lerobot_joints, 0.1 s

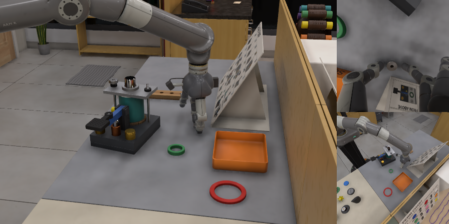R joints -19 75 15 43 -35 74 -96, 743 314 25, 0 2 -100, -25 97 2, 46, tips 0 -36 176, 30 122 159, 0 33 178, -30 121 160. Torso joints 853. Base. Camera 812 -893 625, -12 90 -42, 99 13 -2
{"j1.pos": -18.9, "j2.pos": 74.6, "j3.pos": 14.6, "j4.pos": 43.4, "j5.pos": -35.5, "j6.pos": 74.1, "j7.pos": -95.7, "grip.pos": 30, "thumb_x.pos": 0.0, "thumb_y.pos": -35.7, "thumb_z.pos": 175.6, "index_x.pos": 30.3, "index_y.pos": 122.0, "index_z.pos": 159.4, "middle_x.pos": 0.0, "middle_y.pos": 33.4, "middle_z.pos": 178.2, "ring_x.pos": -30.3, "ring_y.pos": 121.3, "ring_z.pos": 160.1, "t1.pos": 853.3, "forward.pos": 0.0, "left.pos": 0.0, "turn_left.pos": 0.0}

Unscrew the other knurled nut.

{"j1.pos": -18.8, "j2.pos": 72.5, "j3.pos": 14.5, "j4.pos": 45.0, "j5.pos": -35.4, "j6.pos": 74.8, "j7.pos": -95.3, "grip.pos": 30, "thumb_x.pos": 0.0, "thumb_y.pos": -35.3, "thumb_z.pos": 175.5, "index_x.pos": 30.3, "index_y.pos": 123.4, "index_z.pos": 157.9, "middle_x.pos": 0.0, "middle_y.pos": 33.6, "middle_z.pos": 178.1, "ring_x.pos": -30.3, "ring_y.pos": 124.1, "ring_z.pos": 157.7, "t1.pos": 853.4, "forward.pos": 0.0, "left.pos": 0.0, "turn_left.pos": 0.0}
